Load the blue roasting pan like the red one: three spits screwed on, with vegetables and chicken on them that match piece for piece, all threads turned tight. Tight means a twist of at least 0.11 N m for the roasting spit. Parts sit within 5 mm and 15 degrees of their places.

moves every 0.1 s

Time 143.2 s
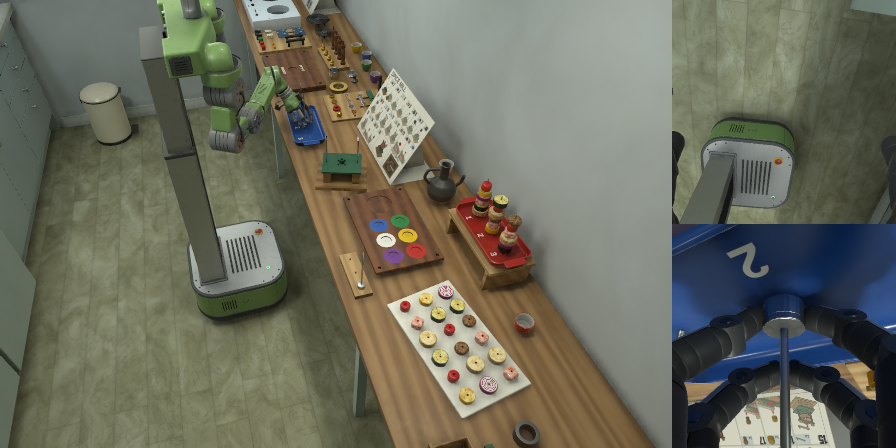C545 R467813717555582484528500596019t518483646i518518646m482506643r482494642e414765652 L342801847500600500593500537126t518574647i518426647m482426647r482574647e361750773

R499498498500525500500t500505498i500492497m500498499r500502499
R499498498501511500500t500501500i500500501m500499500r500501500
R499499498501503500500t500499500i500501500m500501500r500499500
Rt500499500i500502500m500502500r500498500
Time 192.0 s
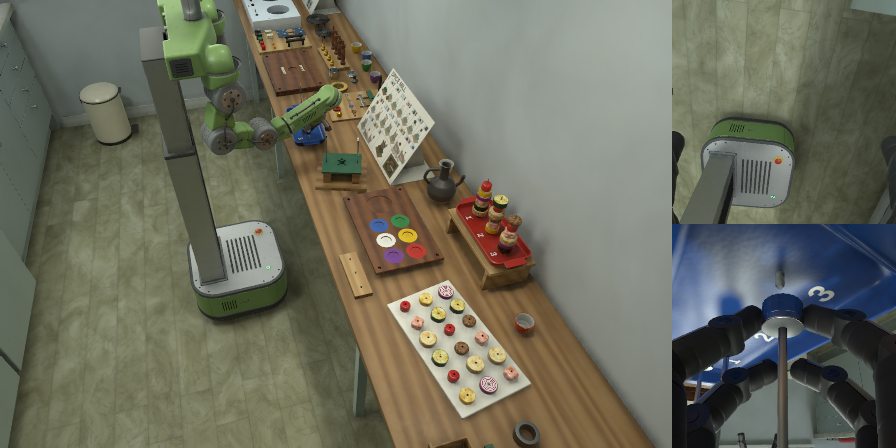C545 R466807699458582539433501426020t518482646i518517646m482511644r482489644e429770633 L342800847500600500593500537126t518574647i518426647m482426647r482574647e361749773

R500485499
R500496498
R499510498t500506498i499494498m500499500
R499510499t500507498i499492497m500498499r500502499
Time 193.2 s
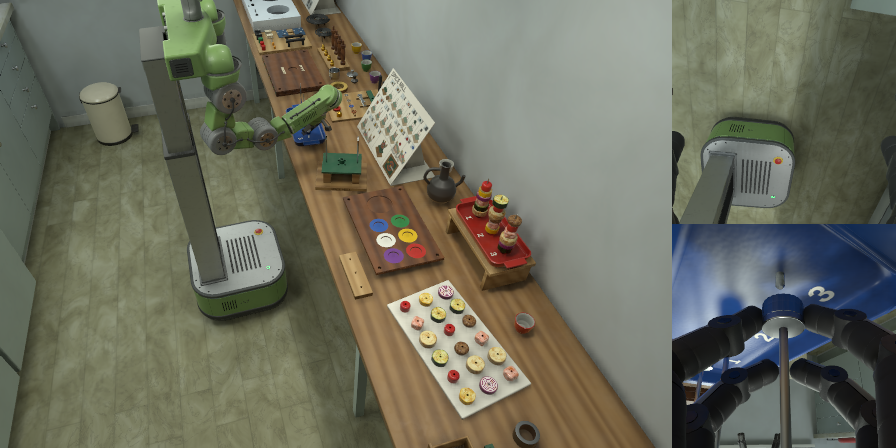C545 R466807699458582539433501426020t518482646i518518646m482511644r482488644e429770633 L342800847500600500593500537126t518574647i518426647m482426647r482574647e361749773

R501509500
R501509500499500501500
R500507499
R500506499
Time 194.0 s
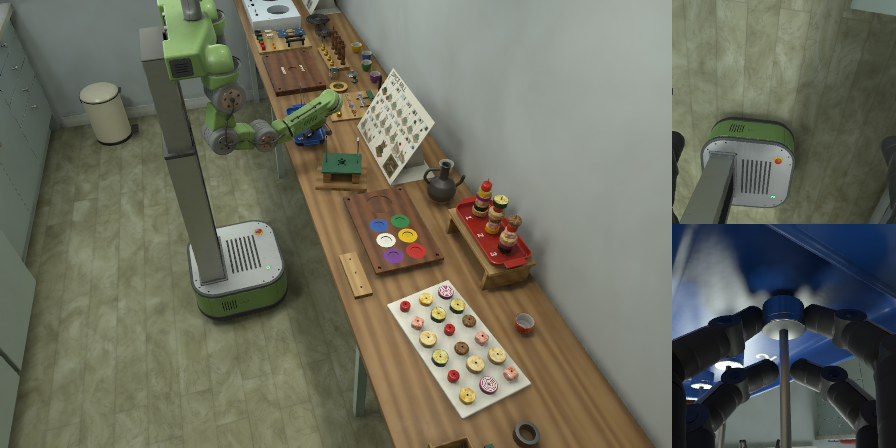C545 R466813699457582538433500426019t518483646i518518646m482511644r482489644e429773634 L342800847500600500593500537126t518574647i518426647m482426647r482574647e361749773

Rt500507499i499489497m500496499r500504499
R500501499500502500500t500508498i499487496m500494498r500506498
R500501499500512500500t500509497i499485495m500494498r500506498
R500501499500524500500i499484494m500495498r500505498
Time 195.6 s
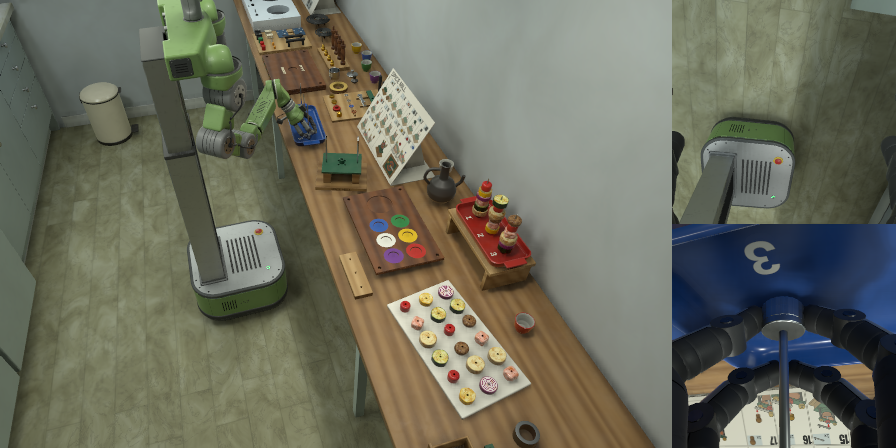C545 R472813697557582493512500599018t518483646i518517646m482506642r482493643e408777627 L342800847500600500593500537126t518574647i518426647m482426647r482574647e361749773

R499498497500548500500t500510496i498485494
R499498498500536500500i498485494
R499498498500521500500i498486495
Ri498486495
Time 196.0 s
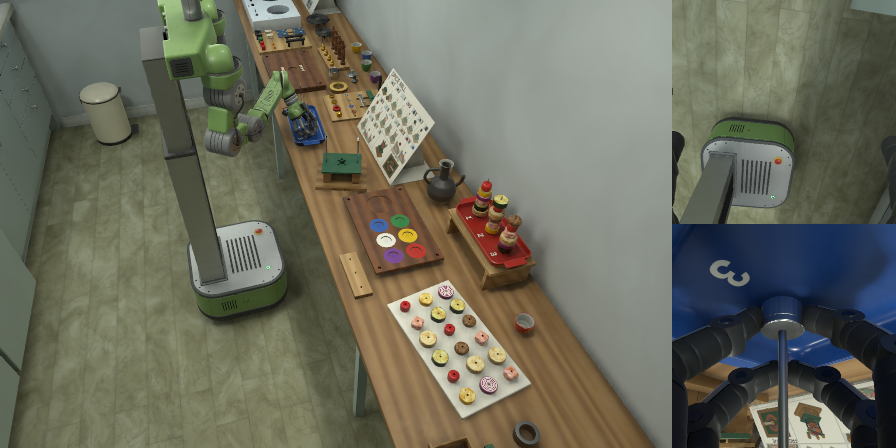C545 R472813695548582469554501584018t518483646i518517646m482506642r482493643e414770642 L342800847500600500593500537126t518574647i518426647m482426647r482574647e361749773

Rt501510496i498488496m500498499r500502499
Rt500506498i498493498m500503501r500497501
Rt500505498i498493498r500498501
Rt500502499i499497499m500501500r500499500
Rt500499500i500500499m500498500r500501500
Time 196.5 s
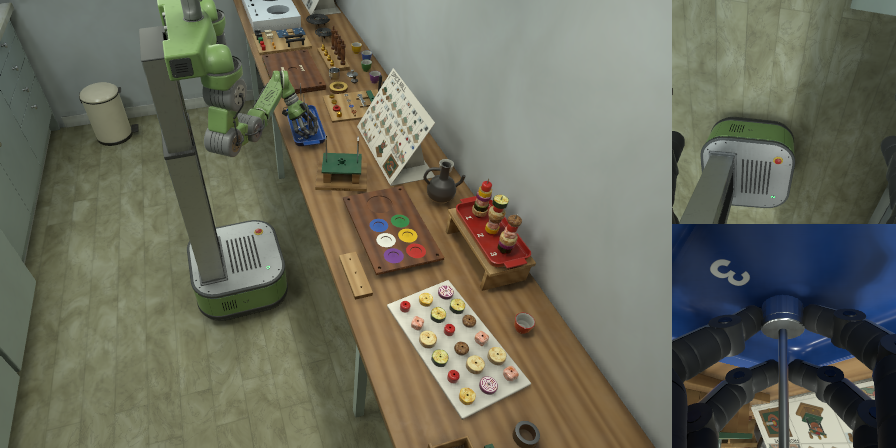C545 R472813695548582469554500584022t518481646i518518646m482507643r482492643e414770643 L342800847500600500593500537126t518574647i518426647m482426647r482574647e361749773

Ri500501500m500499500r500500499
Rt500499500i500501500m500501500r500499500
Rt500498500i500502500m500503500r500498500
Rt500496500i500504500m500506500r500495501
Ri500505500m500510502r500490502
Ri500503500m500511503r500489503
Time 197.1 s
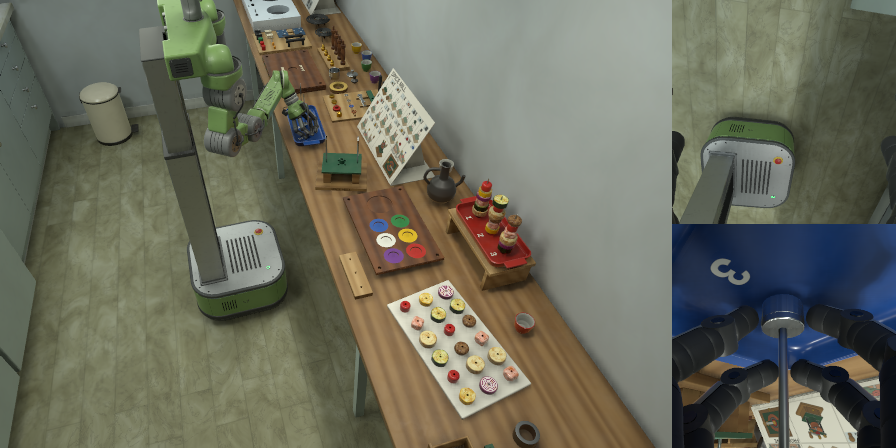C545 R471812695548582469554500584029t519477647i518522646m482513643r482487644e414770643 L342800847500600500593500537126t518574647i518426647m482426647r482574647e361749773

Rm500509503r500491502
Rm500506502r500494502
R500499499500490500500
R500500500501478500500
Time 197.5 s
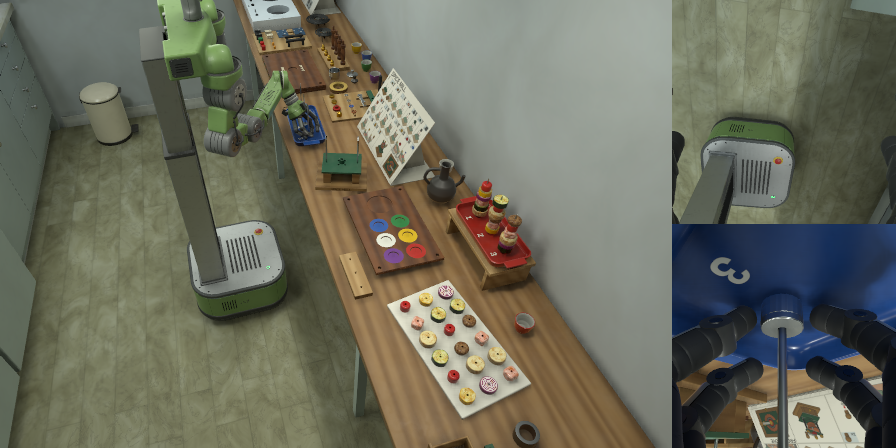C545 R472812696550582472549500587031t519477647i518523646m482522646r482478646e414771641 L342800847500600500593500537126t518574647i518426647m482426647r482574647e361749773

R499500500501463500500m500501500r500499500
R499500500500450500500
R500499500500445500500
R500499501500445499500
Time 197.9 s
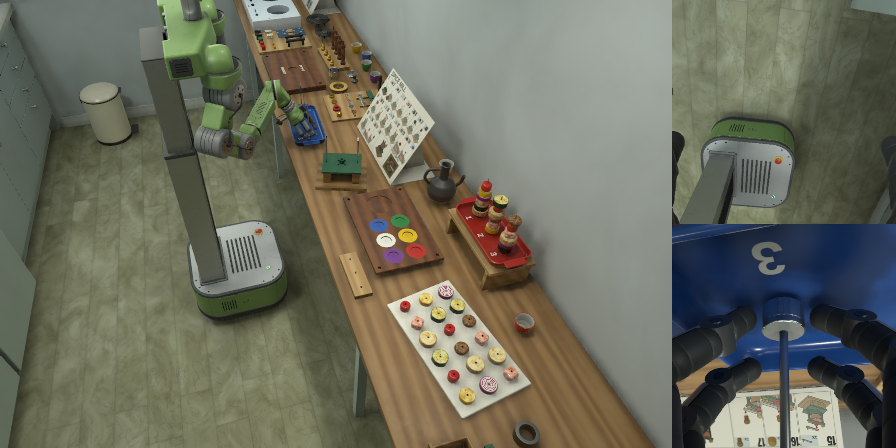C545 R472813697556583503494500600031t519477647i518523646m482523646r482477646e407778622 L342800847500600500593500537126t518574647i518426647m482426647r482574647e361749773

R499499502500446499500
R498499502500447499500
R498499501500446500500
R498500501500443500500
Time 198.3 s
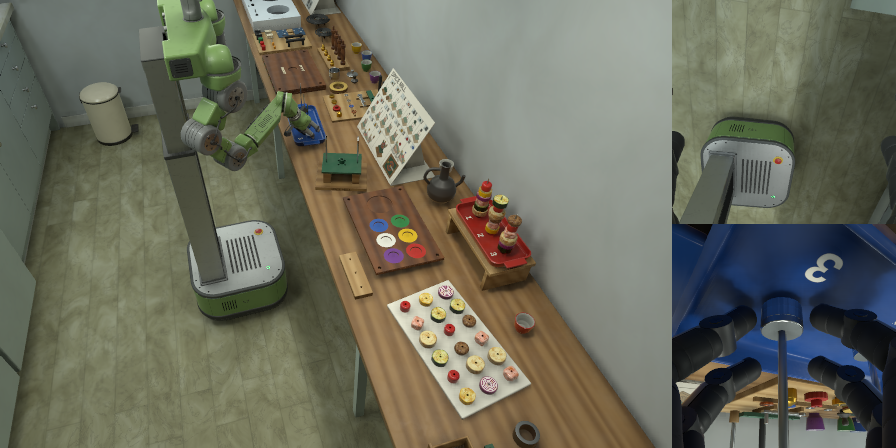C545 R470813699532583546418500557031t519477647i518523646m482523646r482477646e401779614 L341800847500600500593500537126t518574647i518426647m482426647r482574647e361749773

R499499501501442500500
R498499500501441500500
R498499499501441500500
R498499499500441500500e554492533 Le500499501
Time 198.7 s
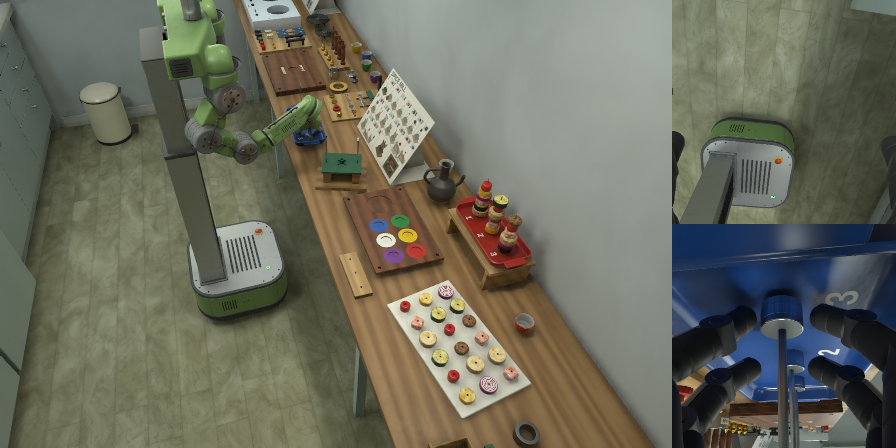C545 R468813700485582556403500475031t519477647i518523646m482523646r482477646e414778624 L341800847500600500593500537126t518574647i518426647m482426647r482574647e361749773

R498499498500441500500
R498499497499441500500
R498498498500446499500
R498498499500458499500
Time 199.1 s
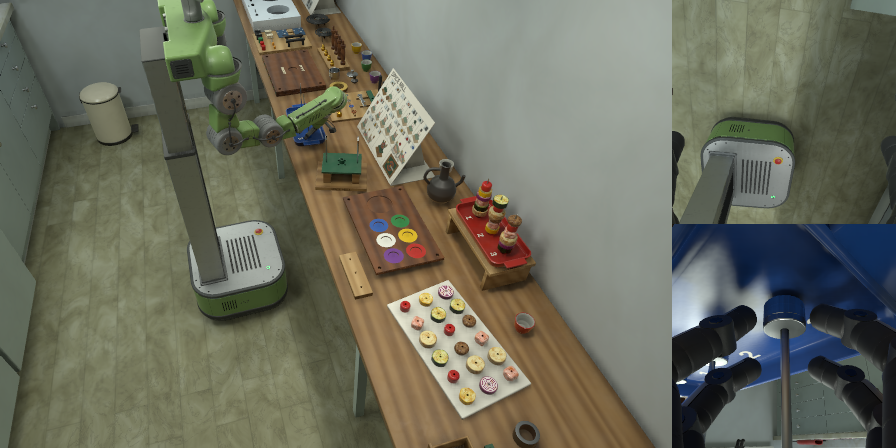C545 R467812698449582526455500411031t519477647i518523646m482523646r482477646e435768639 L342800847500600500593500537126t518574647i518426647m482426647r482574647e361748773

R498499498500473500500t500505500i500496500m500495500r500505500
R498499497500488500500t500511500i500490500m500490500r500510500
Rt500502499i500497499m500496499r500503499
Rt500503498i500493497m500494497r500506497
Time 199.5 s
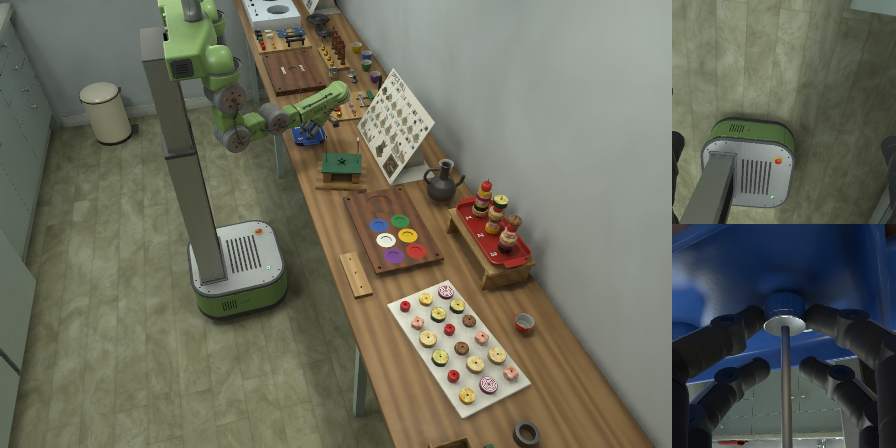C545 R466812698444582512479500402022t519482647i518520647m482517647r482483647e439761644 L342800847500600500593500537126t518574647i518426647m482426647r482574647e361748773

Rt500507496i500488495m500490495r500510495
Rt500510496i500487495m500489495r500512495
Rt500511497i500486496m500490497r500510497
Rt500511497
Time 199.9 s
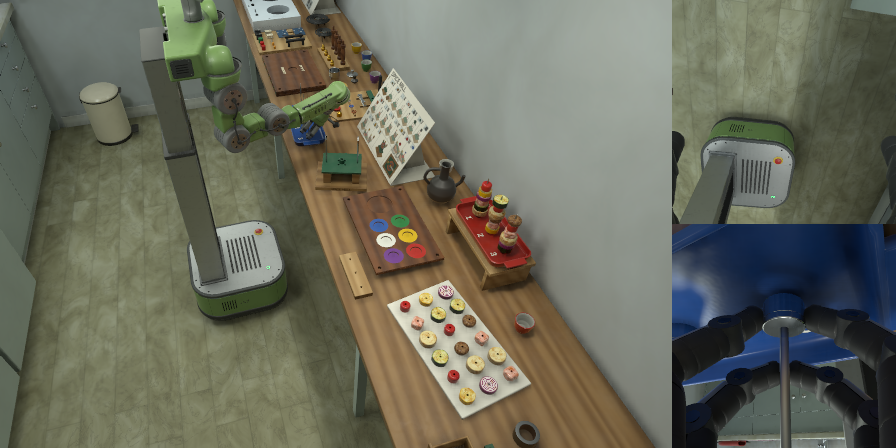C545 R466812698444582512478500402020t519483646i518519645m482507641r482493641e439761644 L342800847500600500593500537126t518574647i518426647m482426647r482574647e361748773

Ri500485495
hold
hold
R499500499500512500500e494500492
R500500500500525500500
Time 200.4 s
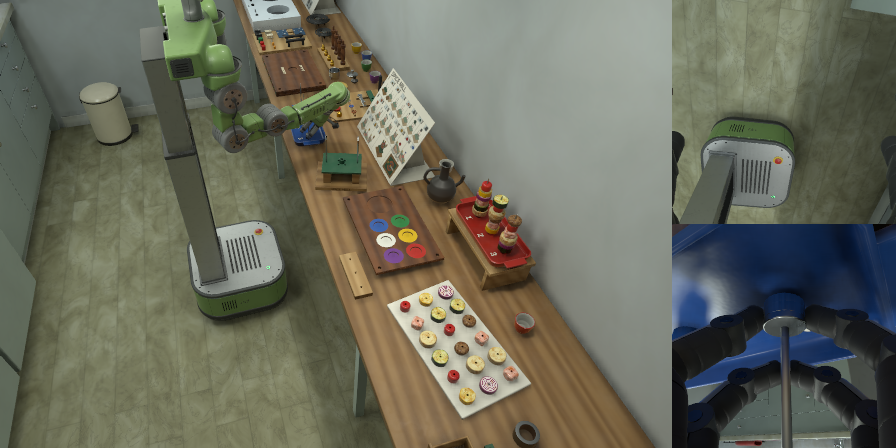C545 R466812698446582519467500406020t518483646i518519646m482506642r482493642e438761642 L342800847500600500593500537126t518574647i518426647m482426647r482574647e361748773

R500500500500536500500
R500499500500544500500
R500499500500550500500
R500500500500553500500
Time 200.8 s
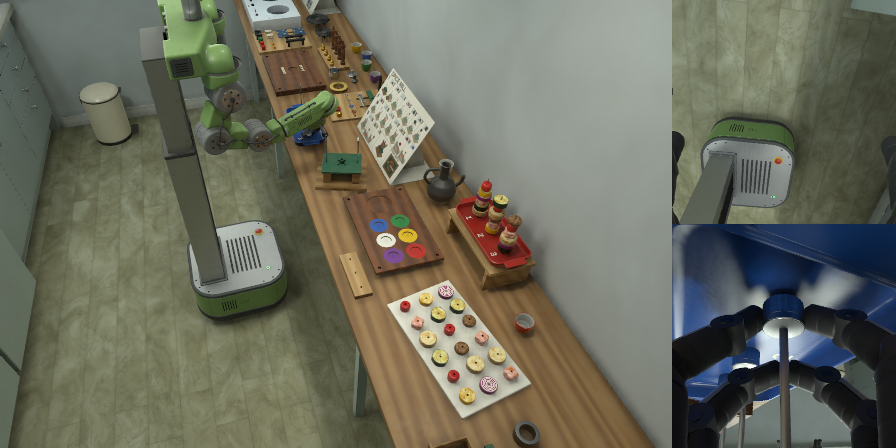C545 R467812699470582548415500448019t518483646i518518646m482506642r482493642e424770630 L342800847500600500593500537126t518574647i518426647m482426647r482574647e361748773

R501500500500555500500
R501500500500555500500e453514470 Le500499501
R501500499501555500500
R501500499501556500500
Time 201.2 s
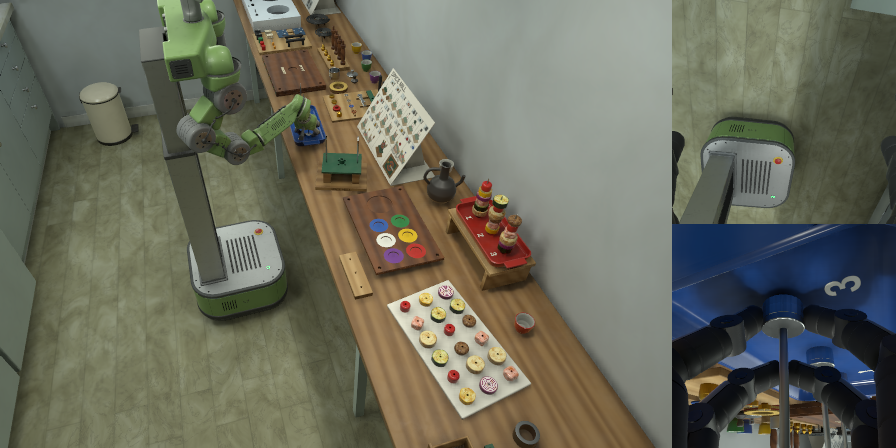C545 R470813700515582555404500527019t518483646i518517646m482506642r482493642e404775618 L341800847500600500593500537126t518574647i518426647m482426647r482574647e361748773

R501500498500554500500
R501500498500552500500
R501500498500552500500
R501500498500552500500
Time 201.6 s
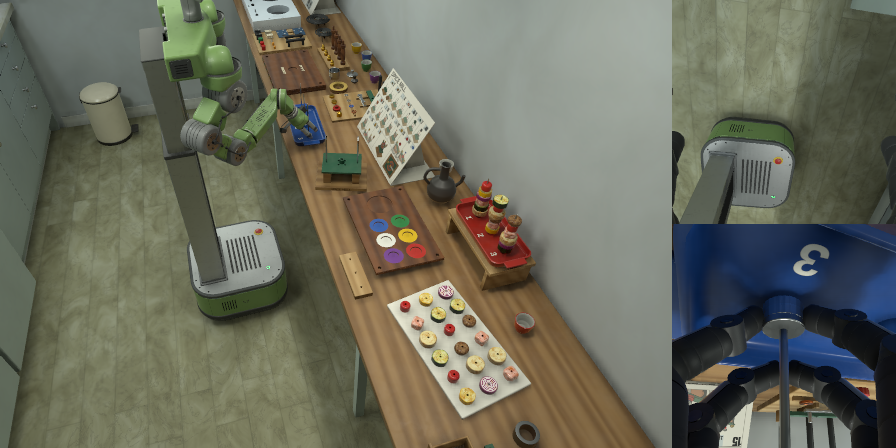C545 R471813698549582528451500587019t518483646i518517646m482506642r482493642e402774614 L341800847500600500593500537126t518574647i518426647m482426647r482574647e361748773

R500500497500553500500
R500500497500555500500
R500499497500551499500
R500499497500540499500
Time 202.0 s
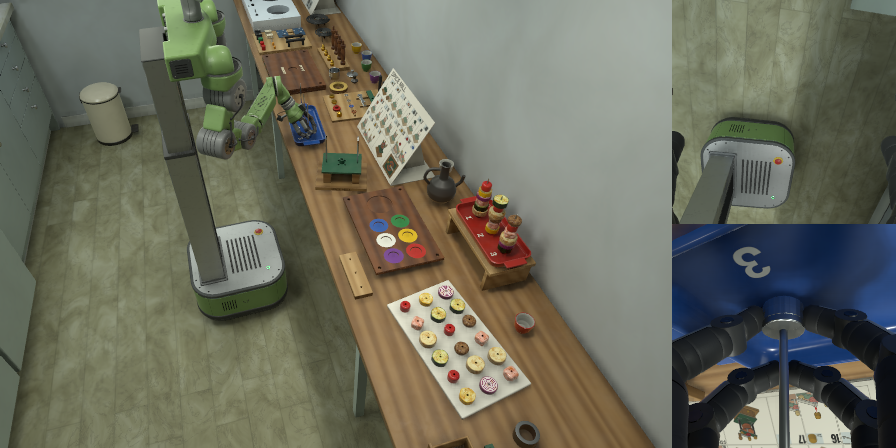C545 R472813696556582489518501598019t518483646i518517645m482506642r482493642e410770631 L342800847500600500593500537126t518574647i518426647m482426647r482574647e361748772

R500499497501526500500t500506498i500492498m500498499r500502499
R500498498501512500500t500501500i500499500m500499500r500501500
Rt500499500i500501500m500501500r500499500
Rt500499500i500501500m500502500r500498500
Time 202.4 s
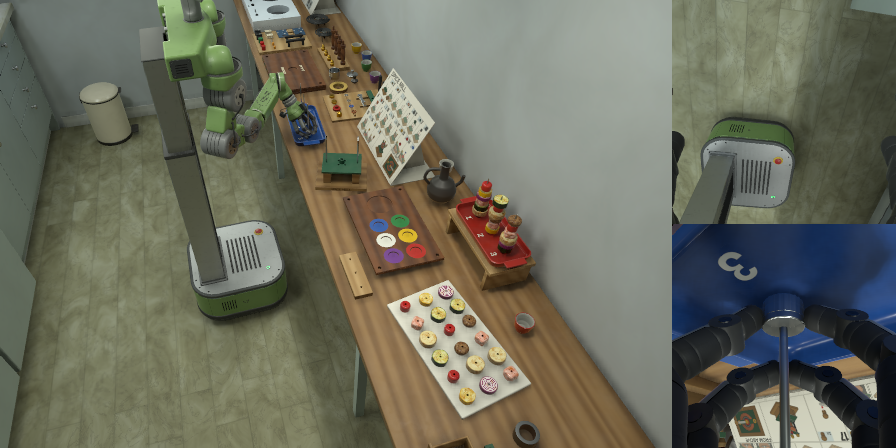C545 R472812696553582477540500592022t519481647i518519646m482507642r482492642e412767638 L342800847500600500593500537126t518574647i518426647m482426647r482574647e361748772

Rt500498500i500502500m500502500r500498500
Rt500498499i500502499m500503500r500497500
Rt500496500i500505500m500509502r500491502
Rt500497500m500511503r500489503
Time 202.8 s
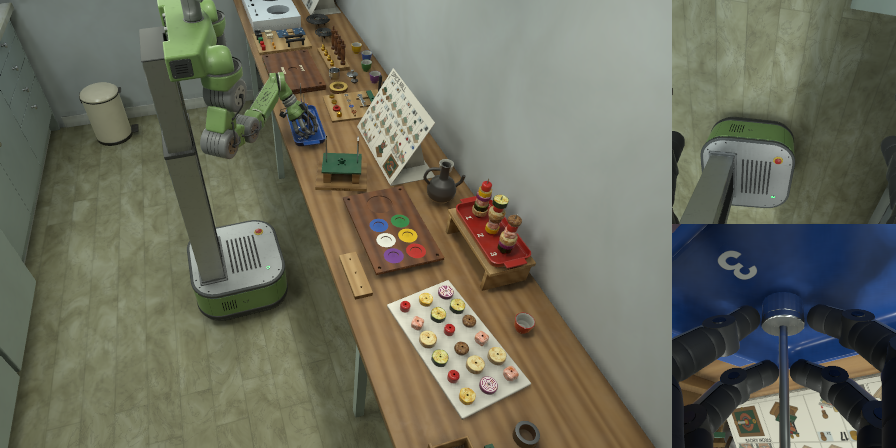C545 R472812696553582477540500592029t519478647i518523646m482513643r482486643e412767638 L342800847500600500593500537126t518574647i518426647m482426647r482574647e361748772

Ri500502501m500511503r500490503
Rr500493502
R499500499500495500500m500504501
R500500499500484500500m500503501r500497501
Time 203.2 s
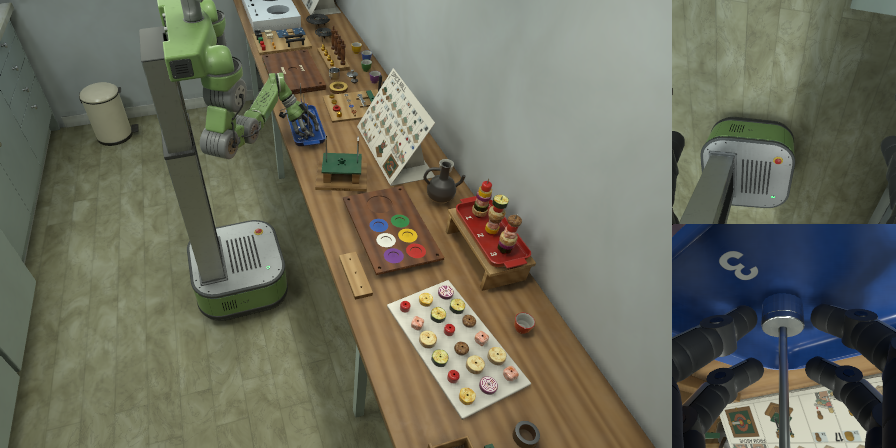C545 R472812696554582480534500594031t519477647i518524647m482522646r482478646e412768637 L342800847500600500593500537126t518574647i518426647m482426647r482574647e361748772

R500501499500470501500
R500501500500457501500
R499500500500449500500
R499499501501446499500
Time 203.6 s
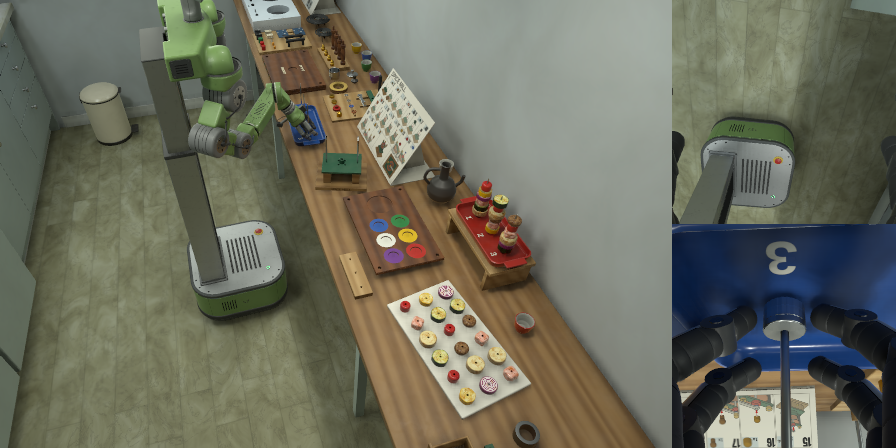C545 R472813697555583511480500598031t519477647i518524647m482523646r482477647e406772620 L342800847500600500593500537126t518574647i518426647m482426647r482574647e361748772

R499499501501446499500
R499499501500446499500
R499499502500446499500
R499499502500445500500
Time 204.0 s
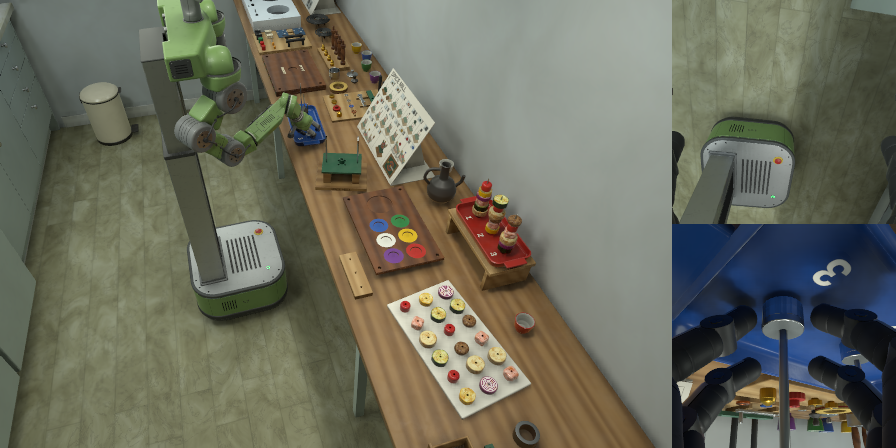C545 R470813699530582548416500554031t519477647i518524647m482523647r482477647e400774613 L341800847500600500593500537126t518574647i518426647m482426647r482574647e361748773

R498500500500444500500
R498499499501443500500
R498499499501444500500
R498499499500444500500
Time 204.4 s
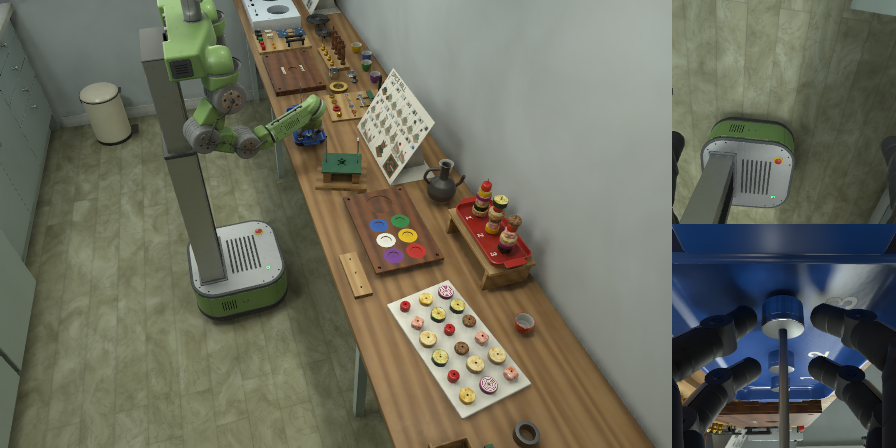C545 R468813699479582554407500464031t519477647i518524647m482523647r482477647e413773624 L342800847500600500593500537126t518574647i518426647m482426647r482574647e361748773

R498499498499443500500
R498499498500444500500
R498499498500447500500
R499499498500459500500e530482530 Le500499501
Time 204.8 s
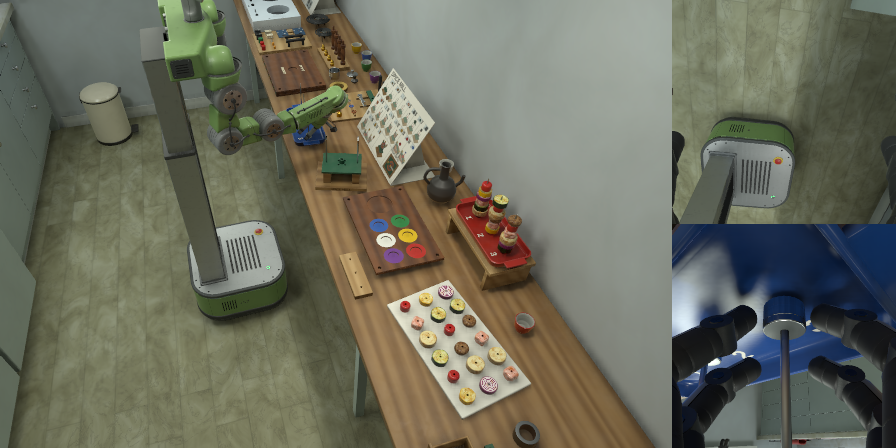C545 R466813698447582523461500408031t519477647i518524647m482523647r482477647e434764638 L342800847500600500593500537126t518574647i518426647m482426647r482574647e361748773

R499498497500472499500t500504500i500496500m500496500r500504500 Le500502501
R499499497499486499500t500510500i500490500m500491500r500509500
Rt500502499i500497499m500497499r500503499
Rt500505498i500492497m500492497r500508497
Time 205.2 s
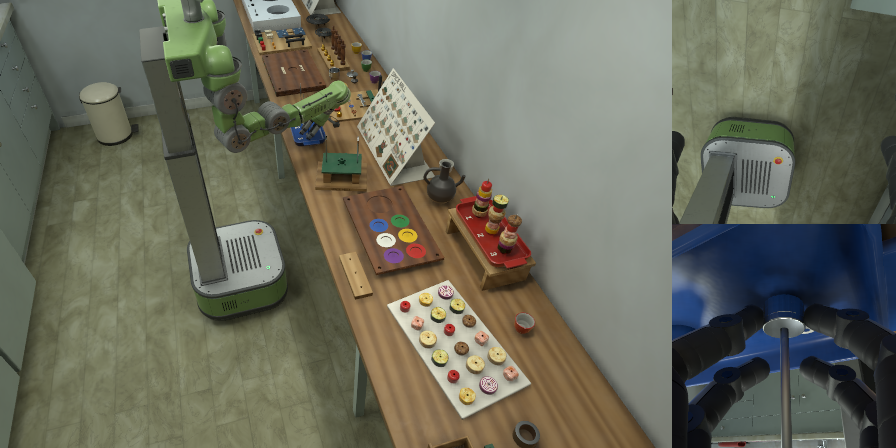C545 R466812697444582512479500402023t519481647i518520647m482518646r482482646e439760644 L342800847500600500593500537126t518574647i518426647m482426647r482574647e361748772

Rt500509496i500486494m500488495r500512495
R499499499t500511496i500485494m500486495r500514495
Rt500512496i500485495
Ri500484495
Rm500496499r500504499
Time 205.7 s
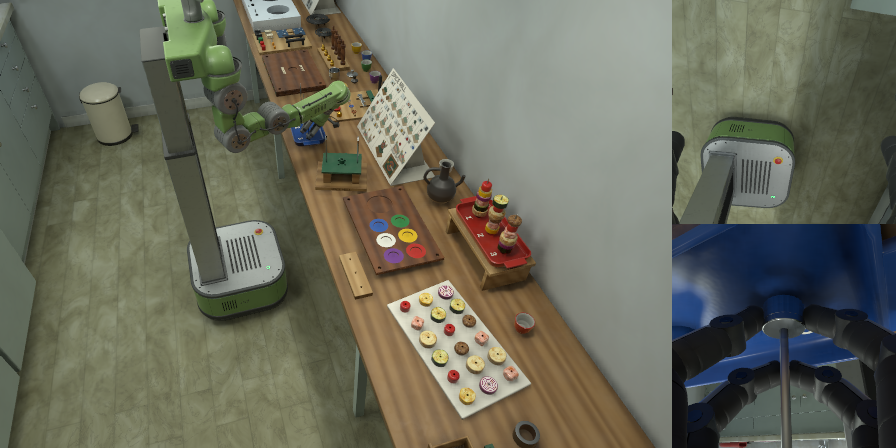C545 R466813698444582512478499402019t519483646i518518646m482506642r482494642e439760644 L342800847500600500593500537126t518574647i518426647m482426647r482574647e361748773

hold
hold
R499499499501511500500e494503492
R499499500501524500500
R500500500500539500500
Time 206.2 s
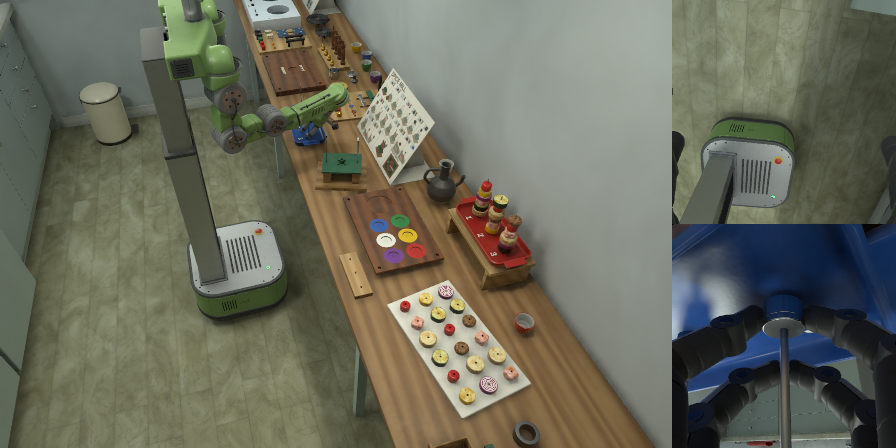C545 R466813698447582522462500408019t519483646i518518646m482506642r482494642e436762640 L342800847500600500593500537126t518574647i518426647m482426647r482574647e361748773

R500500500500550500500
R501499500500554500500
R501499500500554500500
R501500500500554500500
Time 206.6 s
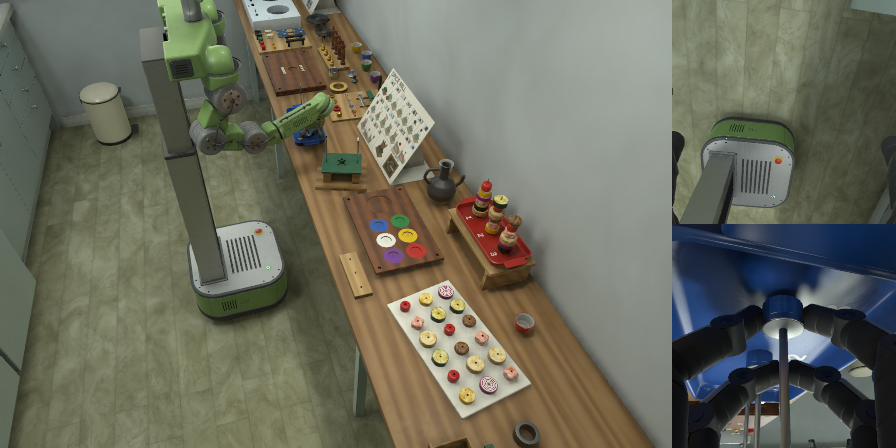C545 R468813699477582552408500461019t518483646i518517646m482506642r482494642e417771626 L341800847500600500593500537126t518574647i518426647m482426647r482574647e361748773

R502500500500554500500
R500500502500554500500t500507498i500489496m500493498r500507498
R500501501498554499500
R499501500498554499500t500506498m500492497r500508497
